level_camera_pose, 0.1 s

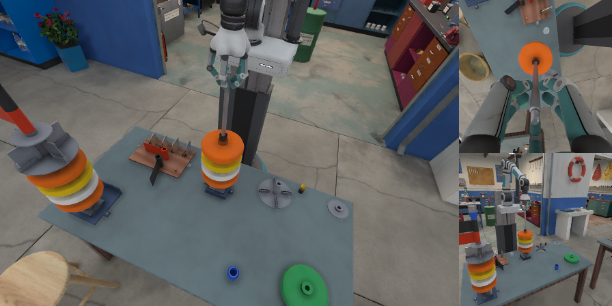R 22 332 591, 0 100 0, 100 0 2, 26, tips 0 -21 146, 19 -6 146, 12 16 146, -12 17 146, -20 -6 146. Base. Camera 913, 6 74 67, 100 -8 0
R505583398500600500600500502026t500500500i500500500m500500500r500500500l500500500 B500500500

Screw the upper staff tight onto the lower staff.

R505583398500600500589500546026t500501500
